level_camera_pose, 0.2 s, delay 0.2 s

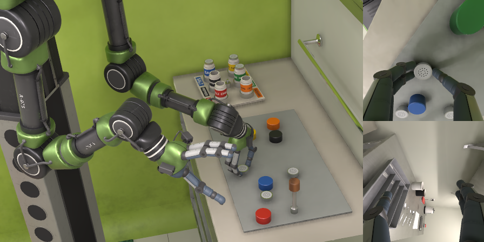R 4 841 999, 91 20 -36, 19 -98 -8, 126, tips 0 -75 146, 12 74 147, -12 74 147. L 69 1217 1480, 0 100 0, 73 0 69, 33, tips 0 26 146, 12 -24 147, -12 -24 147. Base. Camera 1246, -6 57 82, 99 10 0
R501710500591520464519402492126t500500500i500500500m500500500 L517804620500600500573500569033t500500500i500500500m500500500 B500500500

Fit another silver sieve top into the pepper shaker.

L517804620500600500573500569011t500468484i500527489m500528489
